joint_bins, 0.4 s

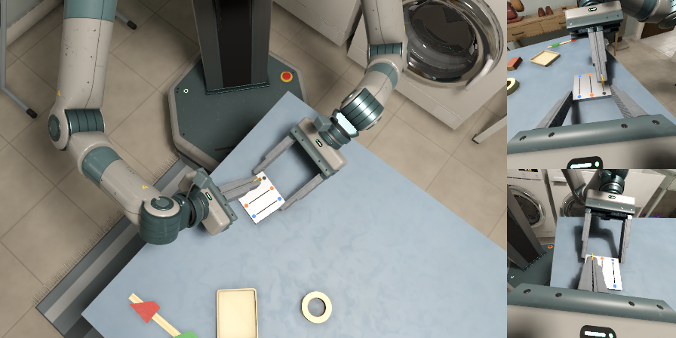R joints 39 25 -36 95 -84 94 -64, 503 -41 36, -35 72 -60, 90 43 0, 0. L joints 15 20 -26 124 -129 73 -19, 514 4 21, 36 -75 -56, -90 -43 0, 92. Torso joints 652. Camera 780 -98 948, -32 7 -94, 17 99 1

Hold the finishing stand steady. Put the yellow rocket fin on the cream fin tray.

134 129 129 133 133 130 138 0 128 128 128 128 128 128 128 163 128
